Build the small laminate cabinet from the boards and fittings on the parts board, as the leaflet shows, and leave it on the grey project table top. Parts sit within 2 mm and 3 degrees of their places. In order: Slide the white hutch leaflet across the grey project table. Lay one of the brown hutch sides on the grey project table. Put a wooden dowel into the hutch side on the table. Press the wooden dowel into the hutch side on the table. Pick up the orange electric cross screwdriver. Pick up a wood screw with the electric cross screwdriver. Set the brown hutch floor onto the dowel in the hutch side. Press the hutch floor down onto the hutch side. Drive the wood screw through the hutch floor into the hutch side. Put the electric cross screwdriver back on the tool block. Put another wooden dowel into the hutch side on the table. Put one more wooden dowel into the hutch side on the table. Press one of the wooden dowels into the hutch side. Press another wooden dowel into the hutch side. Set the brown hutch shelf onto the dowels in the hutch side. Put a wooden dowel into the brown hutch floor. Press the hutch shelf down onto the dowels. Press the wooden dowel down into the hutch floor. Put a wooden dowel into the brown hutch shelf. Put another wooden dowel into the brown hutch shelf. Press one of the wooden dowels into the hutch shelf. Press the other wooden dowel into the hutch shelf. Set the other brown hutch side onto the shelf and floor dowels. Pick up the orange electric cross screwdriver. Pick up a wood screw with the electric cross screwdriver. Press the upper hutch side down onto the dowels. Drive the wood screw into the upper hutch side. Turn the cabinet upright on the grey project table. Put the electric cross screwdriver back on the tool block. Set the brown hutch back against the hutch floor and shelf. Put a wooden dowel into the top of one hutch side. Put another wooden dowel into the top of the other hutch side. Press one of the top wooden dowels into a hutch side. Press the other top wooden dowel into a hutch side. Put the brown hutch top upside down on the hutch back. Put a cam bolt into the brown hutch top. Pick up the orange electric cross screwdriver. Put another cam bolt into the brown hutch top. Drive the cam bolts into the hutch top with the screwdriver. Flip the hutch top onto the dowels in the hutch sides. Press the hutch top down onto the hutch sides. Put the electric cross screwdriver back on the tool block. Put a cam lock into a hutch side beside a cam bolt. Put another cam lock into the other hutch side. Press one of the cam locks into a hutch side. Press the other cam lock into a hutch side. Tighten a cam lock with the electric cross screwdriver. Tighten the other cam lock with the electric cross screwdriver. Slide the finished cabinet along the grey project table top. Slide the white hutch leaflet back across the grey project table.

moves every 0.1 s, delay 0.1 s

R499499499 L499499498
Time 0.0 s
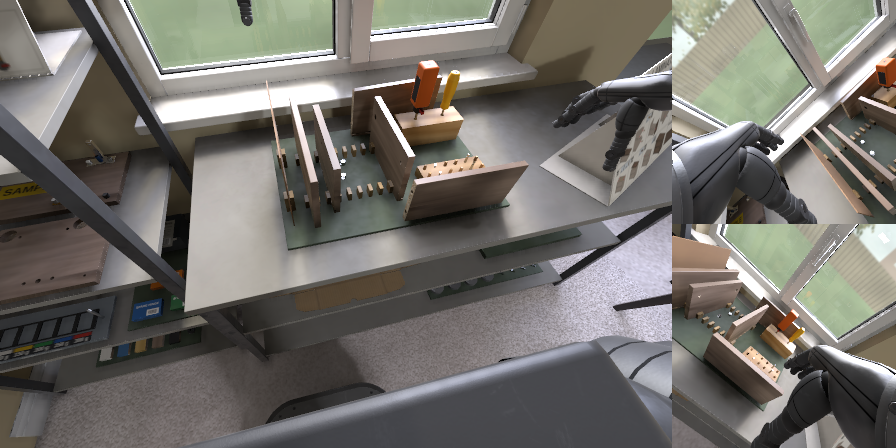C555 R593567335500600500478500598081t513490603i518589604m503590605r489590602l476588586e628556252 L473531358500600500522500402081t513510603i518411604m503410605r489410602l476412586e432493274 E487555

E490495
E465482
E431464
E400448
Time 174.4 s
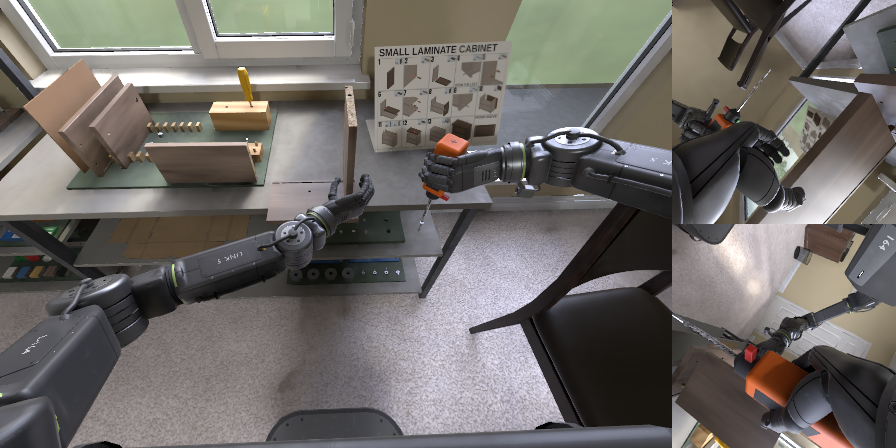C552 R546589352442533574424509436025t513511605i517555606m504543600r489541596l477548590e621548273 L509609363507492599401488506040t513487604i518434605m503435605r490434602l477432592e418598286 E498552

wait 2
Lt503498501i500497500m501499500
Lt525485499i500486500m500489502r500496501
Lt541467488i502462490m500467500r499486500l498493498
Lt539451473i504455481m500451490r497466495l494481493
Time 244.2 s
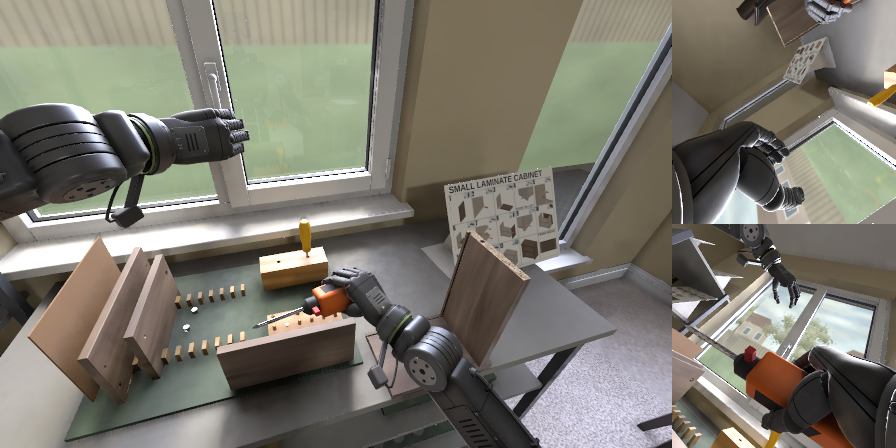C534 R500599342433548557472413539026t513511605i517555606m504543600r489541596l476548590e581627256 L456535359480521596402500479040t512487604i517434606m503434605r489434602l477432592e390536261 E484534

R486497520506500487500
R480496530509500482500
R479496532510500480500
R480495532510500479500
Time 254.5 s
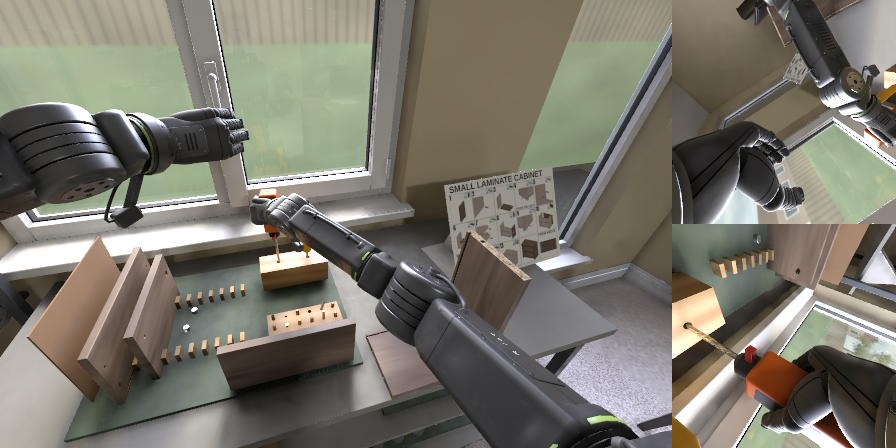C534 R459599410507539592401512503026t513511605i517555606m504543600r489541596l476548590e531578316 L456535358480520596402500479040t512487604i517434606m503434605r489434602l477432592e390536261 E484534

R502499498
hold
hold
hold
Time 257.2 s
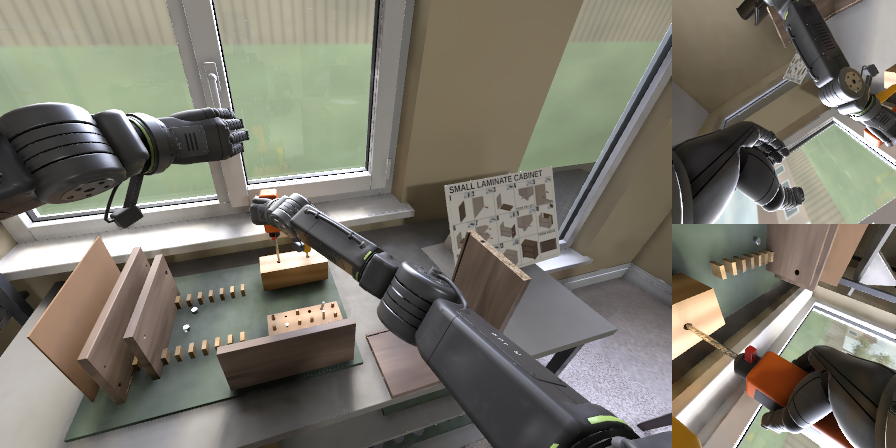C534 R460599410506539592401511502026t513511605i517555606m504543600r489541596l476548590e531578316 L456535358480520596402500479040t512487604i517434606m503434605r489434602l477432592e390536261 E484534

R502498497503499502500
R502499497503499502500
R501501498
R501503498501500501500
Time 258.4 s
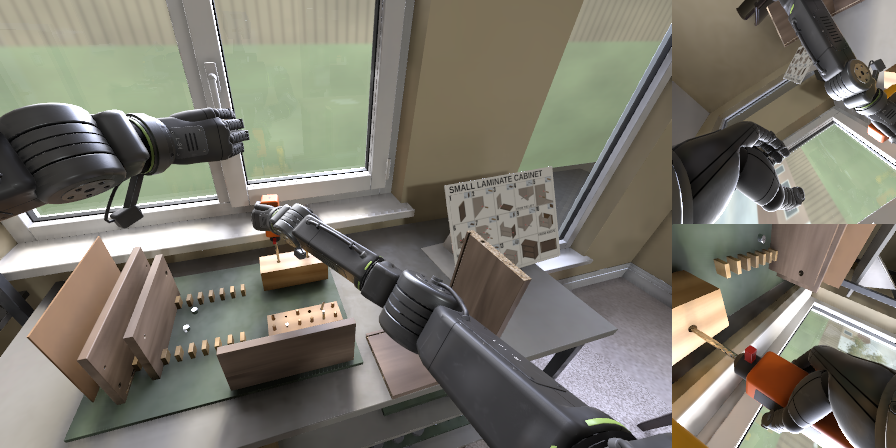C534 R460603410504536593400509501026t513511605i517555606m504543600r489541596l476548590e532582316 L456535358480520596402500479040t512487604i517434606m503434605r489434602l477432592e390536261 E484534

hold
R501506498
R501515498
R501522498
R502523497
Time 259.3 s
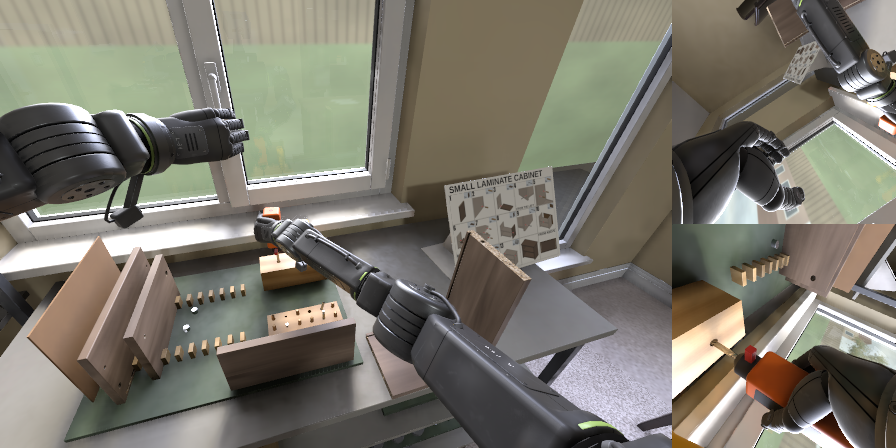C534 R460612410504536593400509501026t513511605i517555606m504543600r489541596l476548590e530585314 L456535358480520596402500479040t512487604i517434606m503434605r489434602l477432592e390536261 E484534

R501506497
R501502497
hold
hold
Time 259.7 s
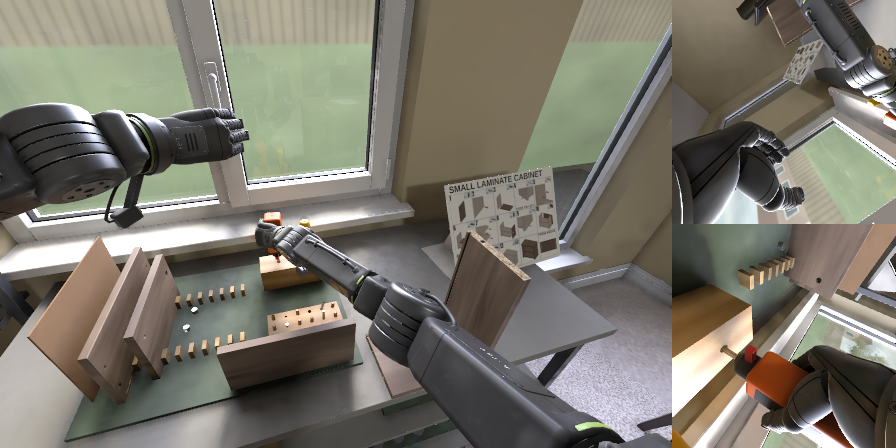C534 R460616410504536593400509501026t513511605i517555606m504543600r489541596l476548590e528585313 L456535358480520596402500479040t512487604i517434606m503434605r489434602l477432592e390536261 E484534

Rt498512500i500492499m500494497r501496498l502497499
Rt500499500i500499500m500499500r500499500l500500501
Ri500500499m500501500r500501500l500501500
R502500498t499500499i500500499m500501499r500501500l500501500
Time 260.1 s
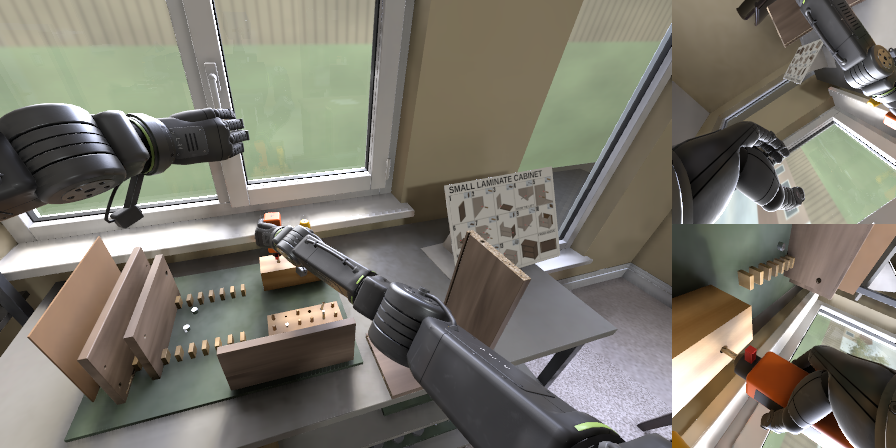C534 R460616410504536593400509501029t514509605i517557607m504544601r489542597l476549590e528585313 L456535358480520596402500479040t512487604i517434606m503434605r489434602l477432592e390536261 E484534

Rt499500500i500501500m500501499r500501500l500501499
Rt499499500i500502500m500502500r500502500l500502500
Rt499497500i500510499m500514503r499511502l500511501
Rt499495499i500515498m500523504r500524504l500521502
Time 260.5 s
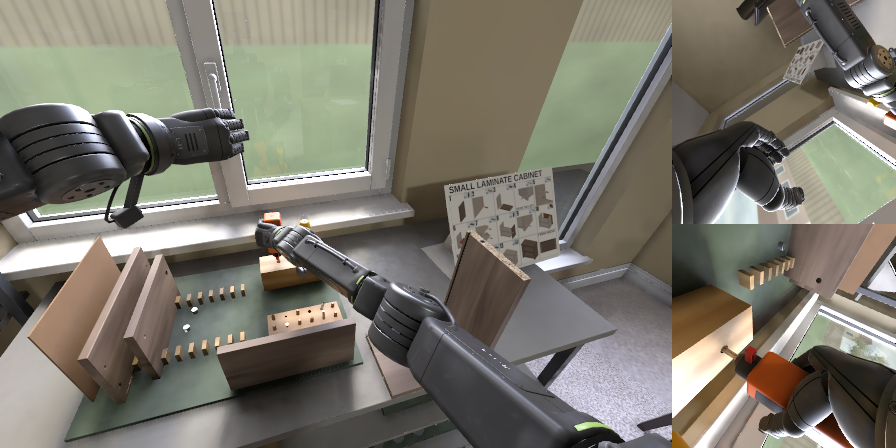C534 R460616410504536593400509501034t514506605i517559607m504547601r489544597l475551590e528585313 L456535358480520596402500479040t512487604i517434606m503434605r489434602l477432592e390536261 E484534

Rt499491499i500517499m500528503r500528504l501522501
Rt499487498i500515499m500522501r501519502l501519497
Rt500491500i501509500r501515500l502510497
Rt500498500r501509500l501505498
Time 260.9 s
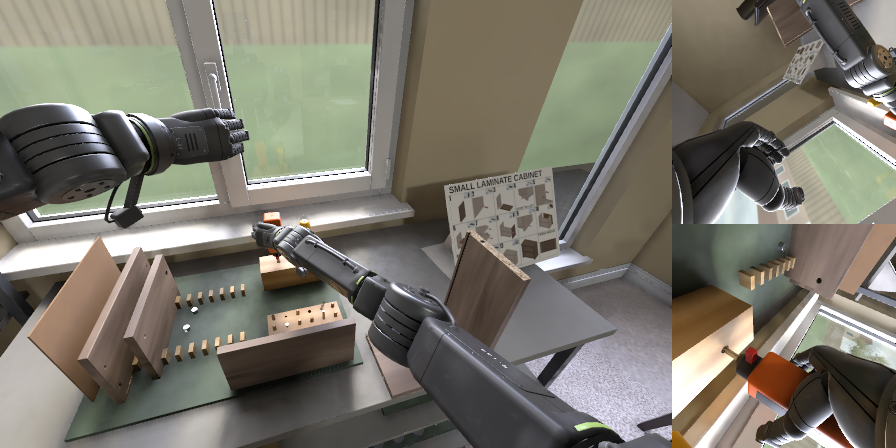C534 R460616410504536593400509501067t512497604i517578605m504576605r489572602l475577591e528585313 L456535358480520596402500479040t512487604i517434606m503434605r489434602l477432592e390536261 E484534

Rt500503501
hold
Rt500502500r500501500
Rt501502500
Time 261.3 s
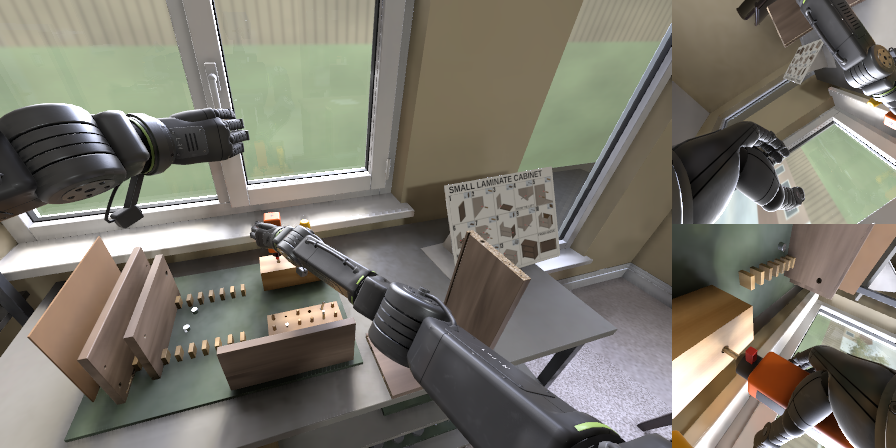C534 R460616410504536593400509501074t512495604i518582605m504581605r490581602l476582589e528585313 L456535358480520596402500479040t512487604i517434606m503434605r489434602l477432592e390536261 E484534

hold
hold
Rt500499500
hold
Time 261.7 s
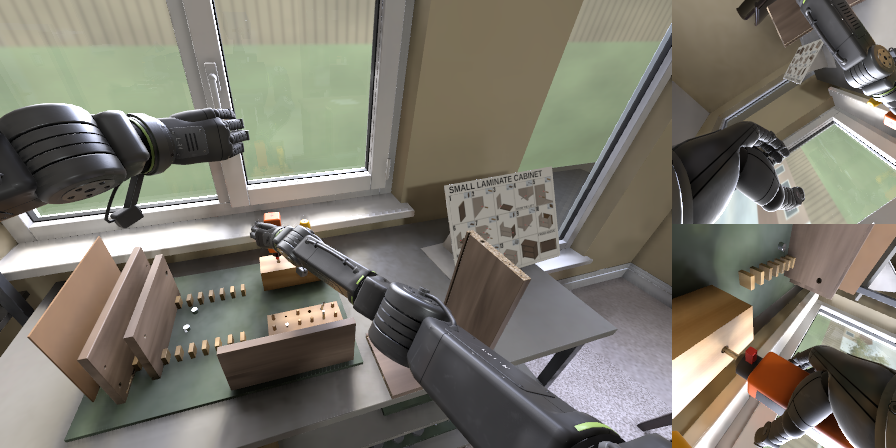C534 R460616410504536593400509501072t513497604i518582605m504581605r490582602l476582589e528585313 L456535358480520596402500479040t512487604i517434606m503434605r489434602l477432592e390536261 E484534

R501499495
R505500480
R510499463
R515498455t500501500
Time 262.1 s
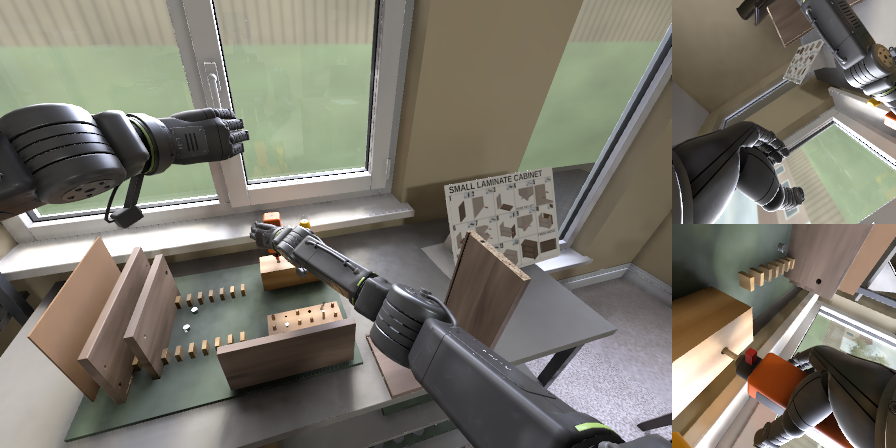C534 R460616409504536593400509501073t513496604i518582605m504581605r490582602l476582589e530587313 L456535358480520596402500479040t512487604i517434606m503434605r489434602l477432592e390536261 E484534

R516497456
R512498464
R508499474
R505499484
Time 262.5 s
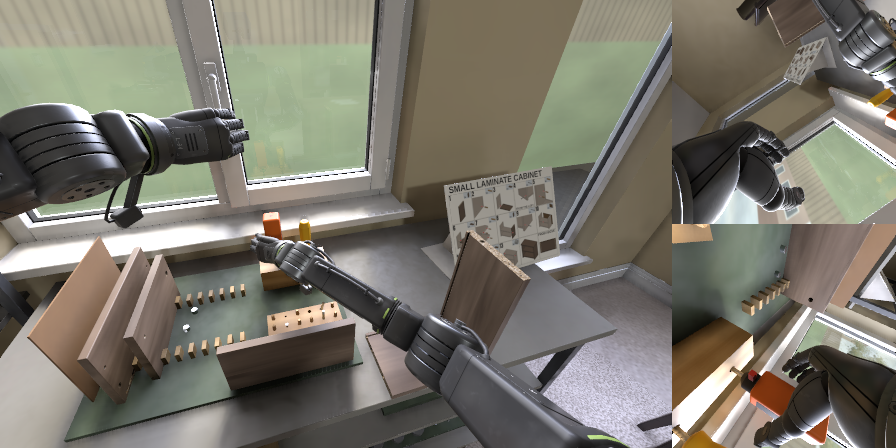C534 R464616395504536593400509501072t513497604i518582605m504581605r490582602l476582589e543600309 L456535358480520596402500479040t512487604i517434606m503434605r489434602l477432592e390536261 E484534

R503499491
hold
hold
hold
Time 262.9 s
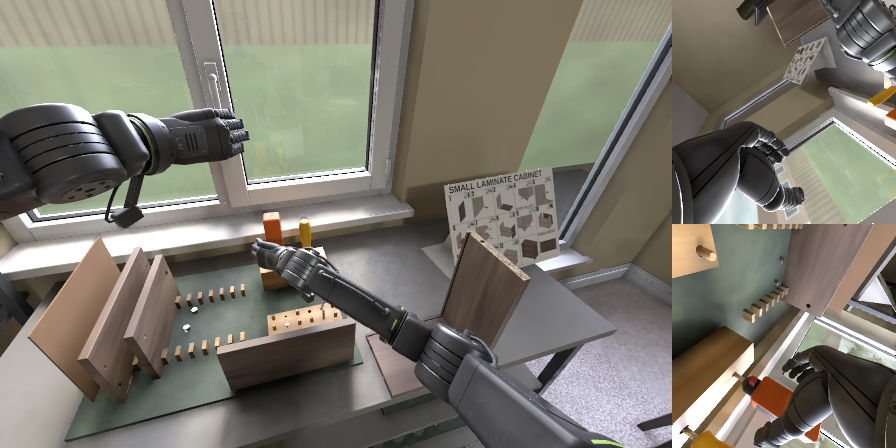C534 R465616391504536593400509501072t513497604i518582605m504581605r490582602l476582589e546602308 L456535358480520596402500479040t512487604i517434606m503434605r489434602l477432592e390536261 E484534

hold
hold
hold
R500499500
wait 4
Rm500501501
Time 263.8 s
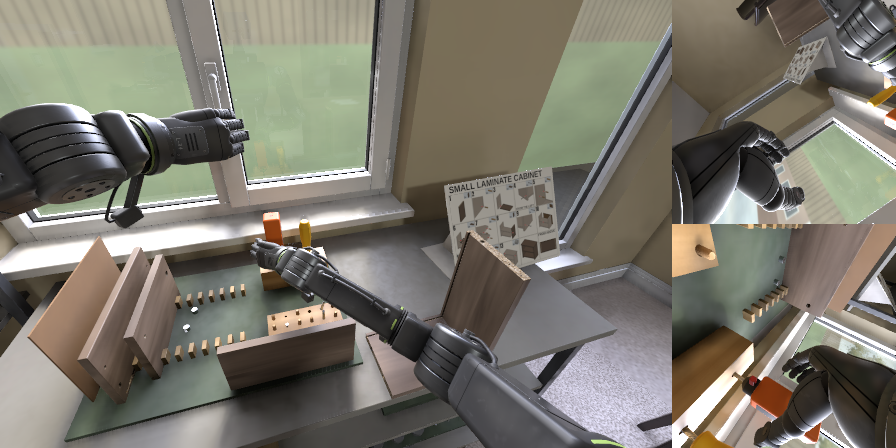C534 R465616391504536593400509501072t513497604i518582605m504581605r490582602l476582589e546602308 L456535358480520596402500479040t512487604i517434606m503434605r489434602l477432592e390536261 E484534

Rt500497500i501503500m500503501r500487499l501496502
Rt500495500i501505500m501505501r501464488l503475502
Rt500494499i502506499m501507500r502456467l506453487
Rt500496499r501469457l505459466
Rr501489468l502479461
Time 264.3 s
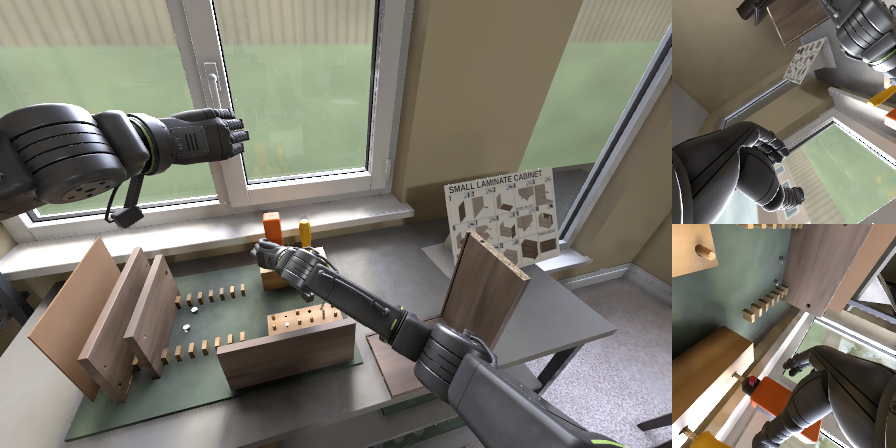C534 R465616391504536593400509501081t513492604i519588605m505586606r490545588l480553590e546602308 L456535358480520596402500479040t512487604i517434606m503434605r489434602l477432592e390536261 E484534

hold
Rl500501491
R501497498t500502501i500498501m501498500l500501497
R501483488498501502500t500507501i500492500m501493500
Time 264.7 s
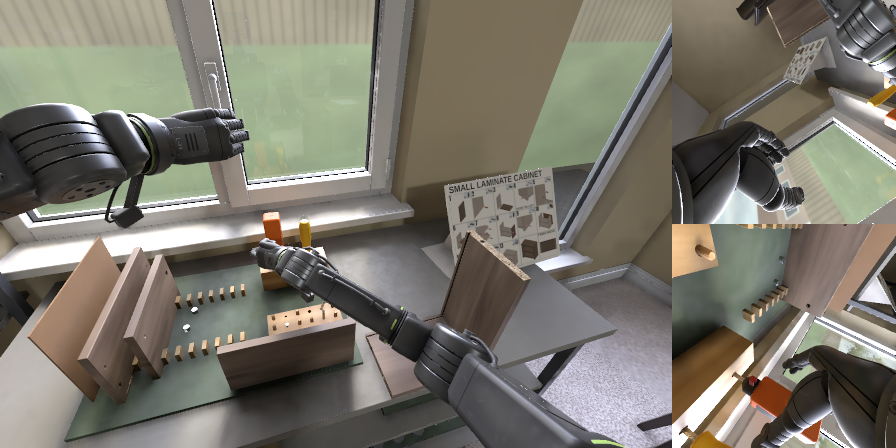C534 R465616391504536593400509501081t513490603i520587605m505589605r491534556l482532551e546602308 L456535358480520596402500479040t512487604i517434606m503434605r489434602l477432592e390536261 E484534

R502465476495502505500t500512501i500489500m500489500
R503451466492502507500t500511501i500490500m500489500
R503445461491503507500i500489500m500488500
R503445460489503508500t500504499i500488500m500488500
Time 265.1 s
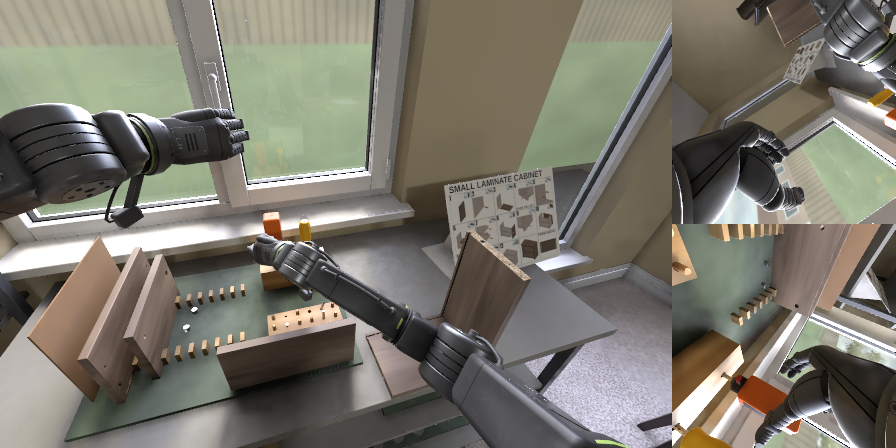C534 R465607385504540592400505502065t513500606i520576605m505579605r491534556l482533550e549602308 L456535358480520596402500479040t512487604i517434606m503434605r489434602l477432592e390536261 E484534

R502448461488504508500t500503499i500490500m500488500
R502453462486506509500t500507499i500489500m500488500
R501459463484507510500t500509500i500494500m500488500e488490506
R502466465483508511500t500509500i500494500m500494500e491487508
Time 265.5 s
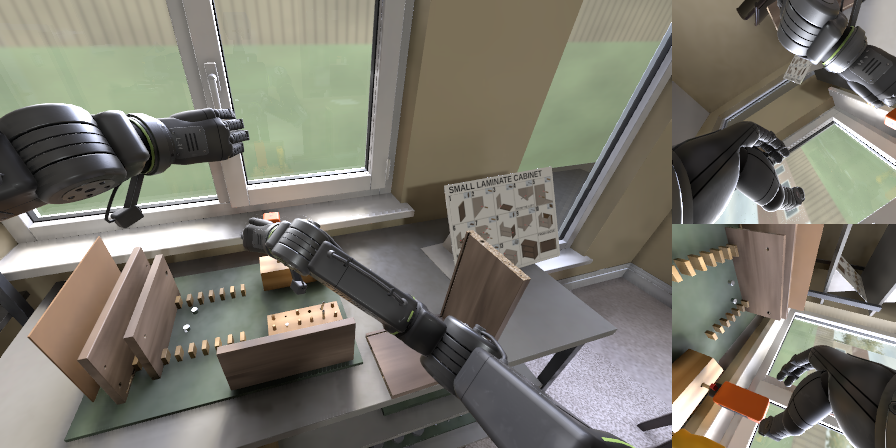C534 R466591372503552585400496506044t513507605i520562606m505563606r491534556l482533550e549600309 L456535358480520596402500479040t512487604i517434606m503434605r489434602l477432592e390536261 E484534

R503472467482509511500t500511500i500496500m500496500e495483510
R504478470482510510500i500499500e503474515
R505483473482511509500t501512497i499492498m500493497r500500499l501500499e516457522
R507488477482513509500t500502500i500499500m500500499l501500500e526445525
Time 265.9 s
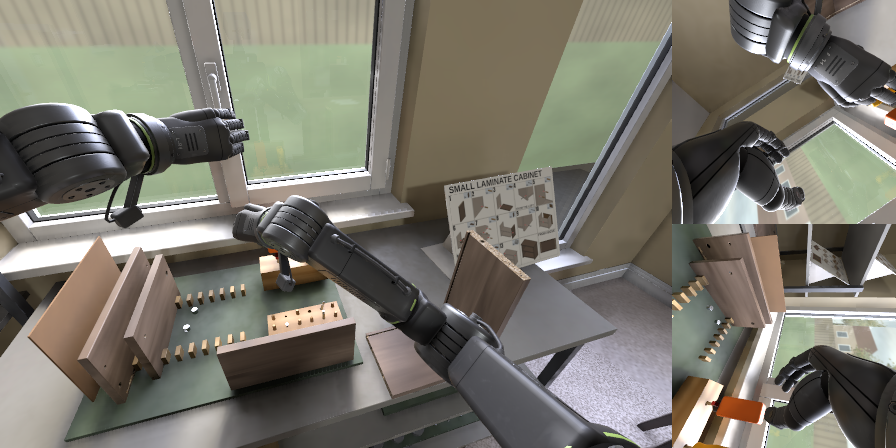C534 R466581361503568573403486518025t513519605i520556606m505556606r491534556l482533550e547595312 L456535358480520596402500479040t512487604i517434606m503434605r489434602l477432592e390536261 E484534

R510493481482514508500t500507498i500496499m500497499e529439523
R512498484482515508500t501520493i499492497m499492497r500500498l500500498e526444517
R513501486483515508500t500499500i500502500m500502501r500500501l500500501e523451511
R514504489484516508500t499493502r500500501l500500501e520458507
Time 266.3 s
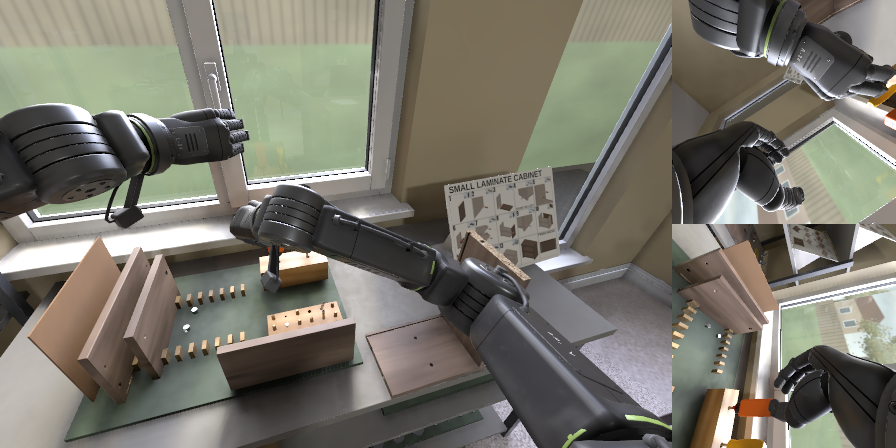C534 R468579353506581558408482535008t513530602i519550604m505550603r491534555l482533549e555577320 L456535358480520596402500479040t512487604i517434606m503434605r489434602l477432592e390536261 E484534

R515506491484517507500e516465504
R517509494485518507500e515472502
R517511496486518506500e513475500
R518514498487518506500e514481499
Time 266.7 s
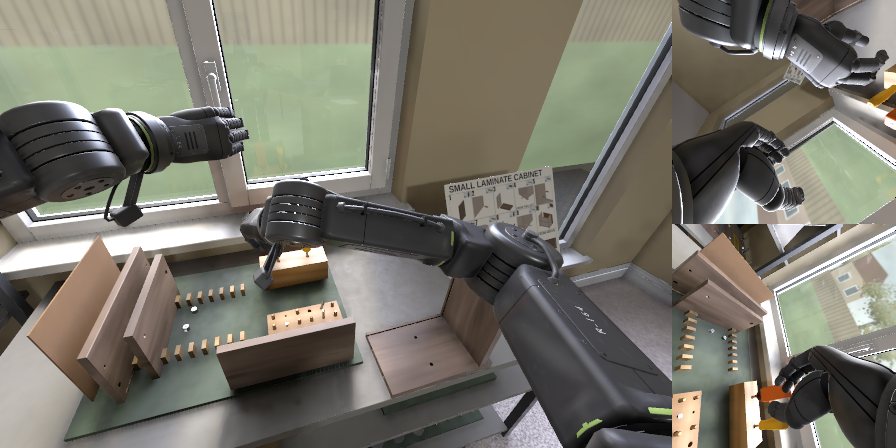C534 R473581350508591541418482555019t512524604i520555605m505555605r491534556l482533550e562564322 L456534358480520596402500479040t512487604i517434606m503434605r489434602l477432592e390536261 E484534

R518516500488519506500e511482499
R519520502489520506500e511487499
R520521505490520505500e510491498
R520522507491520505500e509493499
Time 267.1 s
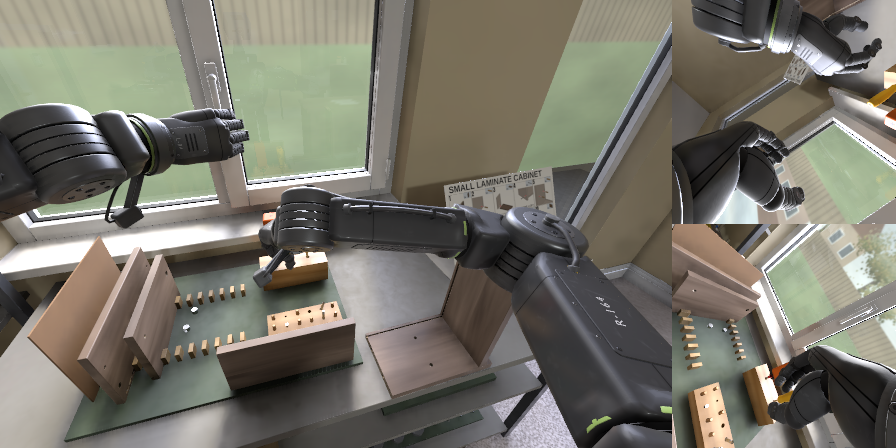C534 R479587349508596526434486573019t512523604i520555605m505555605r491534556l482533550e566558321 L456534358480520596402500479040t512487604i517434606m503434605r489434602l477432592e390536261 E484534

R521524508491520505500e508496499
R521527510492521505500e507495498
R522529512493522504500e507492498
R522532515494522504500e503492499
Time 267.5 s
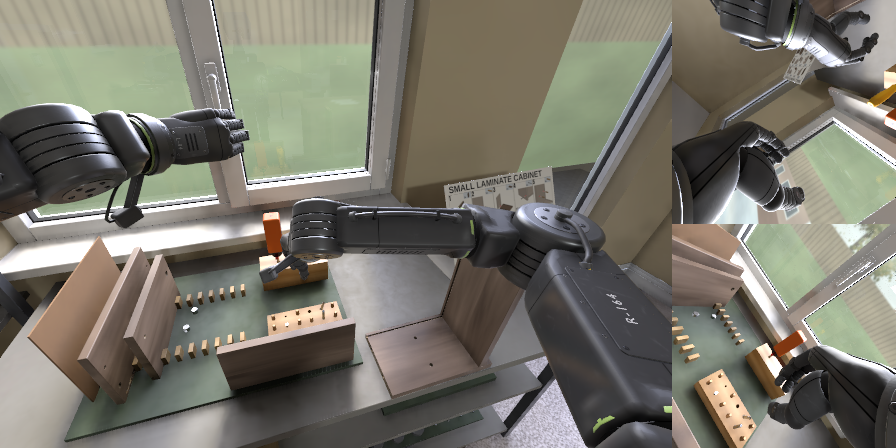C534 R485595352507599514453491588019t512523604i520555605m505555605r491534556l482533550e569557320 L456535358480520596402500479040t512487604i517434606m503434605r489434602l477432592e390536261 E484534

R522535517494522504500e503491499
R520539520495520504500e499492500
R519544522496519504500e494491501
R517548526497518503500e488502503
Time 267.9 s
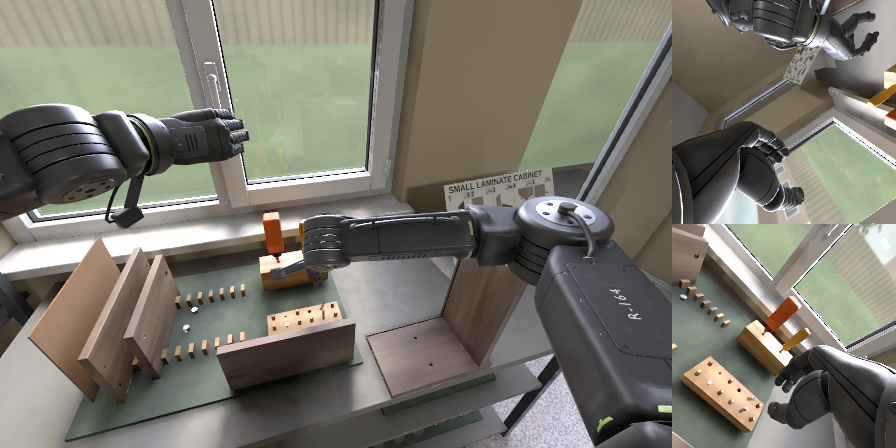C534 R492607357505600505477496597019t512523604i520555605m505555605r491534556l482533550e571554320 L456535358480520596402500479040t512487604i517434606m503434605r489434602l477432592e390536261 E484534

R515552528498518503500e486515504
R513550527499516502500
R511545524499513502500
R508535518500510502500
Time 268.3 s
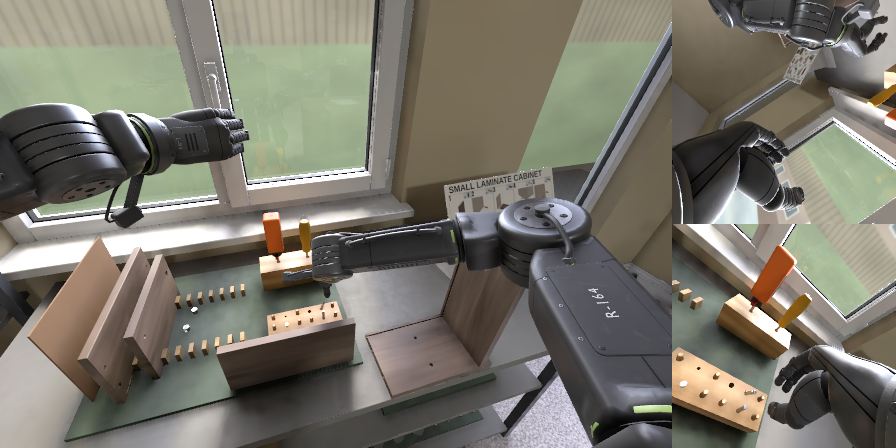C534 R497624366502600501498499600019t512523604i520555605m505555605r491534556l482533550e567556321 L456535358480520596402500479040t512487604i517434606m503434605r489434602l477432592e390536261 E484534

R506525513500507502500
R503515507
R502508503500502500500
hold
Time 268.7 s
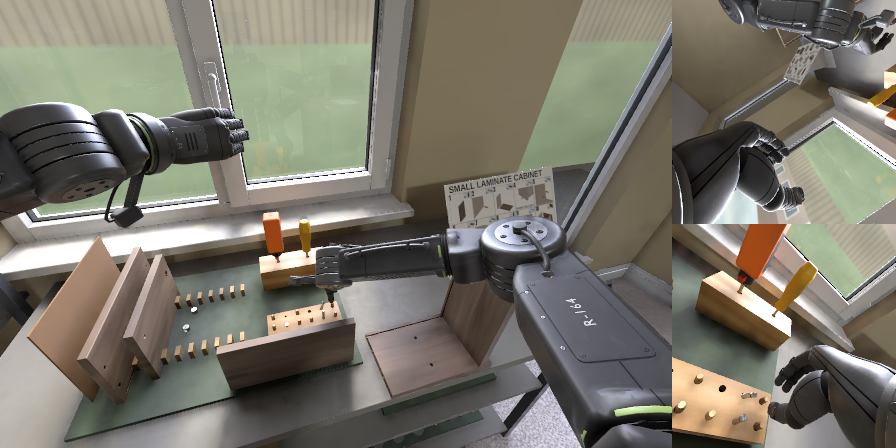C534 R500634371500600500507500600019t512523604i520555605m505555605r491534556l482533550e564563321 L456535358480520596402500479040t512487604i517434606m503434605r489434602l477432592e390536261 E484534

hold
hold
R500499499
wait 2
R500507499
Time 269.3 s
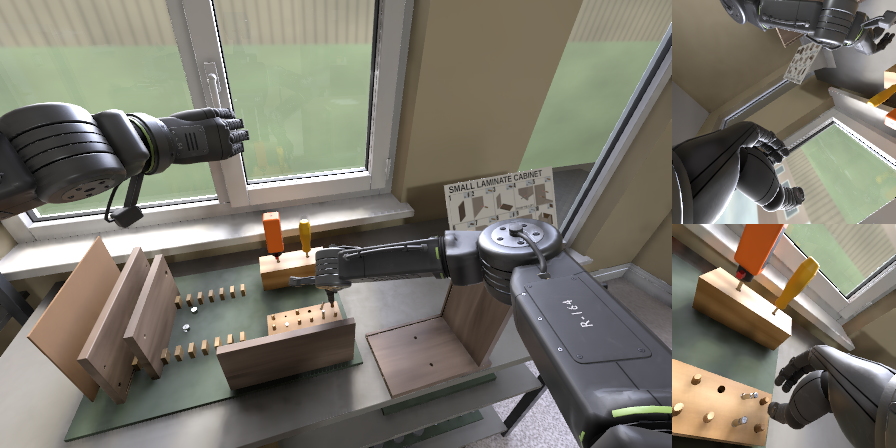C534 R500635372500600500508500600019t512523604i520555605m505555605r491534556l482533550e564563321 L456535358480520596402500479040t512487604i517434606m503434605r489434602l477432592e390536261 E484534

R499514499501500501500
R500518499
R500517499
R500515499e494507500
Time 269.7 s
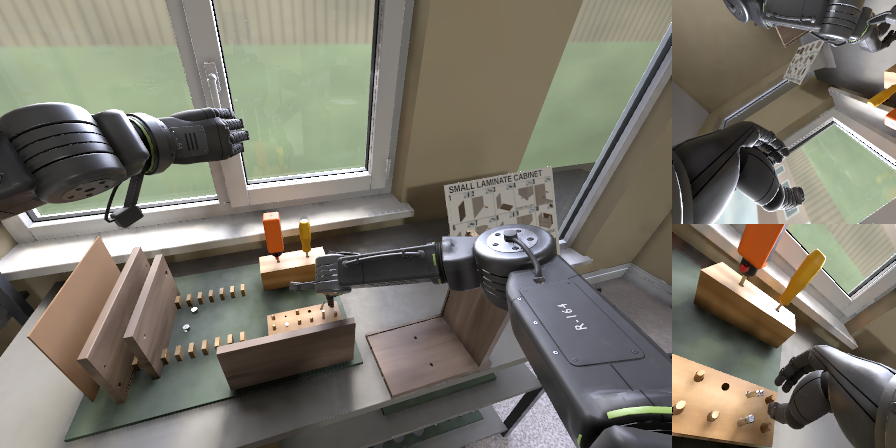C534 R499639372500600500508500600019t512523604i520555605m505555605r491534556l482533550e563566321 L456535358480520596402500479040t512487604i517434606m503434605r489434602l477432592e390536261 E484534

R500513499
R500509499
hold
hold
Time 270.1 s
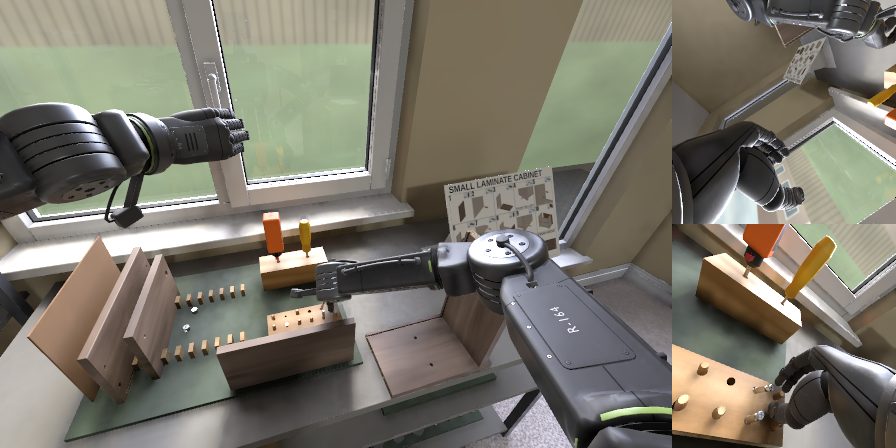C534 R499643372500600501508499600019t512523604i520555605m505555605r491534556l482533550e562568321 L456535358480520596402500479040t512487604i517434606m503434605r489434602l477432592e390536261 E484534

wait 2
Rt500504500i500496500m500495500
hold
Rt500504500i500496500m500495500
Rt500504500i500496500m500495500
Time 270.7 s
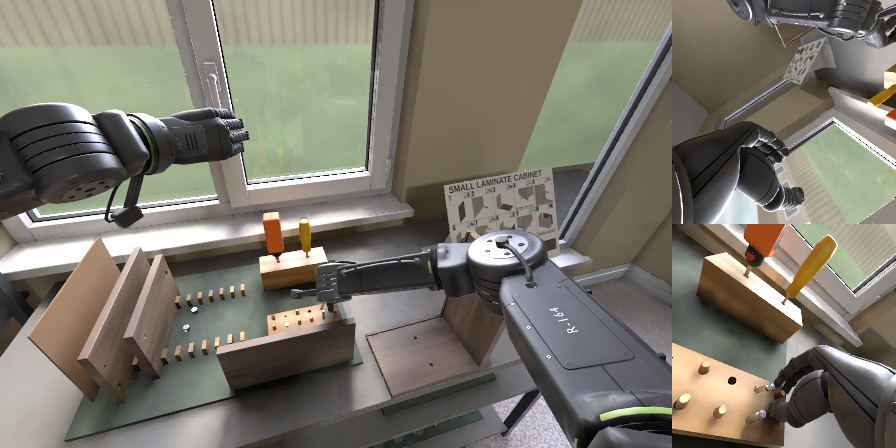C534 R499644372500600501508499600014t512526604i520552605m505552605r491534556l482533550e562568321 L456535358480520596402500479040t512487604i517434606m503434605r489434602l477432592e390536261 E484534

Ri500496500
Rt500504500
Rm500498499
Rt501507498i500497499m500496498r500500498l500500498
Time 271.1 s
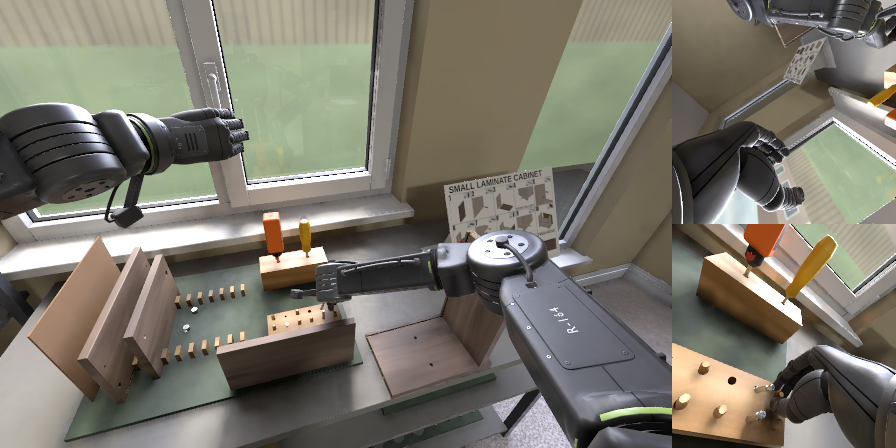C534 R499644372500600501508499600006t512529604i520548605m505547605r491534556l482533550e562568321 L456535358480520596402500479040t512487604i517434606m503434605r489434602l477432592e390536261 E484534

Rt501507498
Rt500505498r500500497l501500498
Rt500502499l501500498
Rr500500498
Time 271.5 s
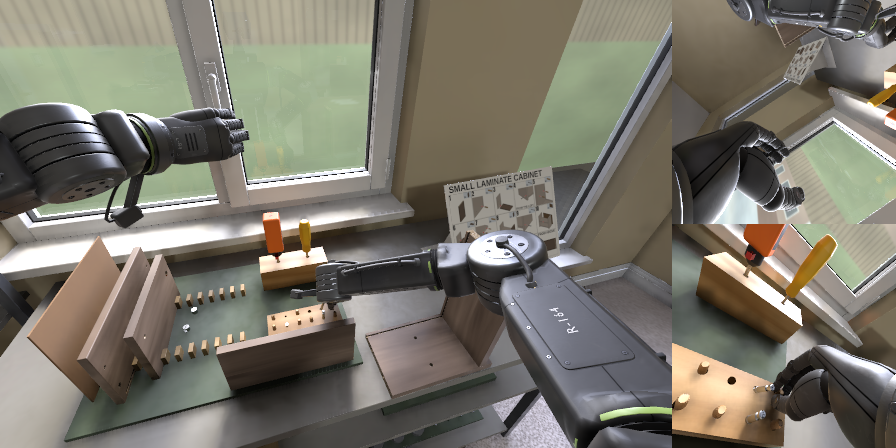C534 R499644372500600501508499600001t513532604i520546605m506546605r491534554l482533548e562568321 L456535358480520596402500479040t512487604i517434606m503434605r489434602l477432592e390536261 E484534

Rm499497499r500500498l500500498
hold
R500498499r500501498l500501499
R500495499
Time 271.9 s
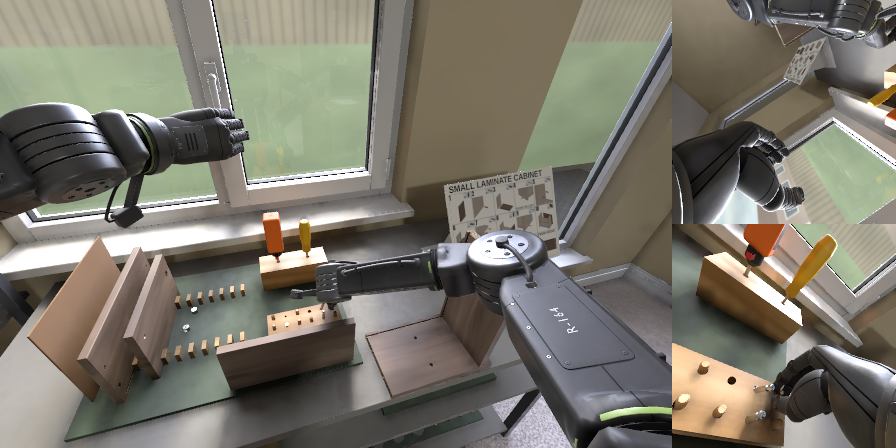C534 R499644372500600501508499600001t513532604i520546605m505545604r492534551l482533546e562568321 L456535358480520596402500479040t512487604i517434606m503434605r489434602l477432592e390536261 E484534

R501491499
R501489499
R500487499t499502500
R500484499m500499500
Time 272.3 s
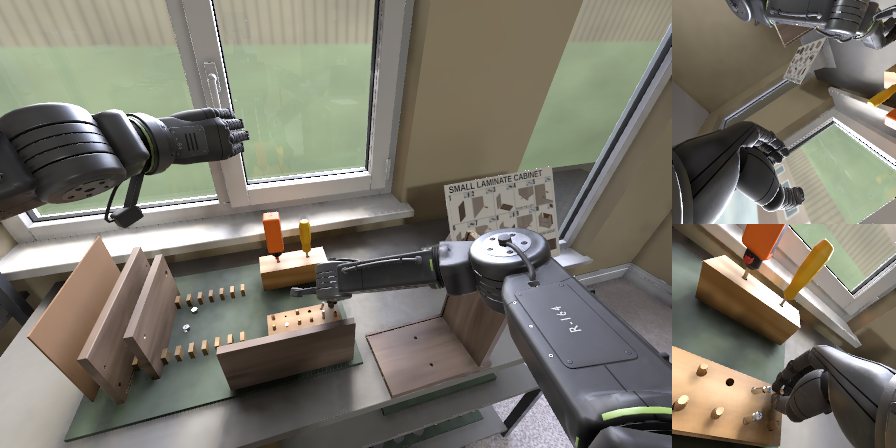C534 R499642372500600501508499600001t513532603i520546605m505545604r492535550l482534546e563567321 L456535358480520596402500479040t512487604i517434606m503434605r489434602l477432592e390536261 E484534

R500480499
R501477499t500503499
R501476499
R501479500i499498500m500498499
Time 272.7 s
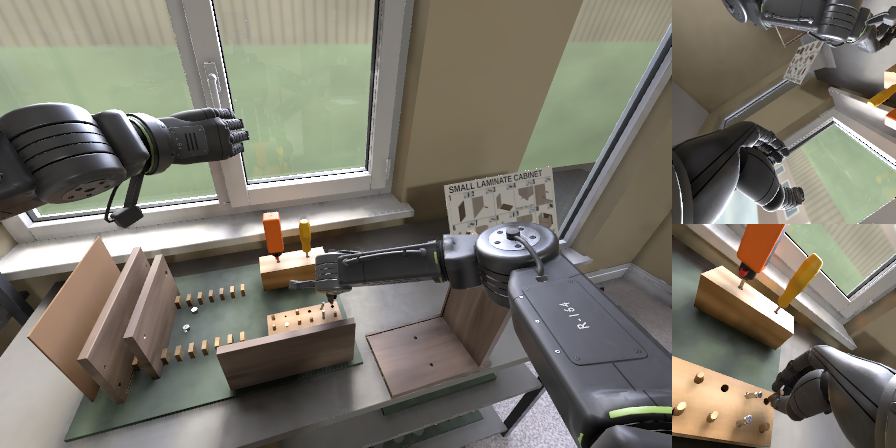C534 R499636372499600501508499600001t512532604i520546605m505545605r492535550l482534546e564564321 L456535358480520596402500479040t512487604i517434606m503434605r489434602l477432592e390536261 E484534

R500485499e499490501
R500490499
hold
hold
